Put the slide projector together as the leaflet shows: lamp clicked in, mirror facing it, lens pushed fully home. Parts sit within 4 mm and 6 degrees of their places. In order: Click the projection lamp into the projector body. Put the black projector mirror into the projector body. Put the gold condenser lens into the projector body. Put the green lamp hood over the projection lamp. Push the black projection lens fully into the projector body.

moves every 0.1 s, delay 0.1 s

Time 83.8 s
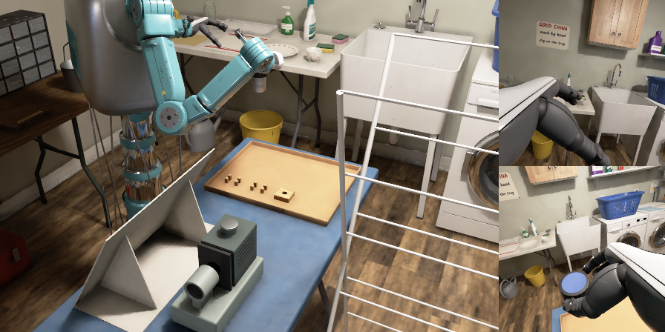C531 R514627607464564568588500547028t516517624i517574625m507545562e455642557 L481637728584554502483530406096t515512623i521394624m504394625e372652718

hold
B498498500
B493495500
B488492501
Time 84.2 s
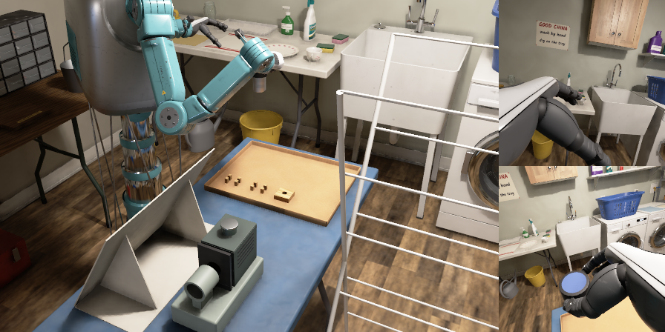C531 R514627607464564568588500547028t516517624i517574625m507545562e455642557 L481637728584554502483530406096t515512623i521394624m504394625e372652717

B484489501
B480486501
B476482501
B471479501
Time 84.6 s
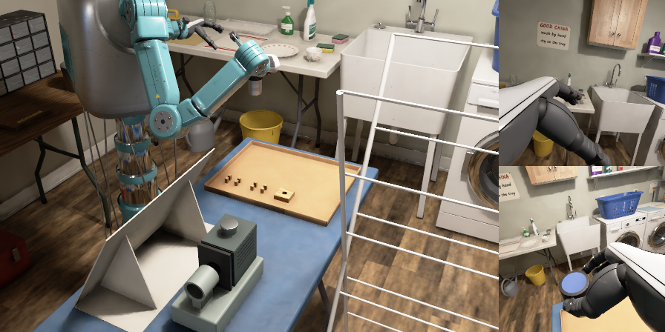C531 R510627601464564568588500547028t516517624i517574625m507545562e451642550 L477637721584554502483530406096t515512623i521394624m504394625e368652710

B467477501
B464474502
B461472502
B457469502
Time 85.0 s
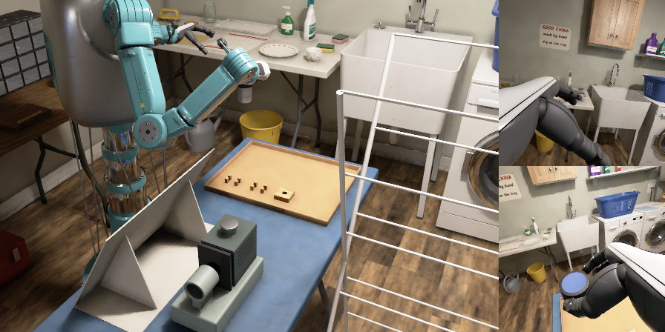C531 R502627586464564567588500547028t516517624i517574625m507545562e443642535 L468637706584554502483530406096t515512623i521394624m504394625e359652695

B453467502
B451465502
B449463502
Rt505533491 B447462503
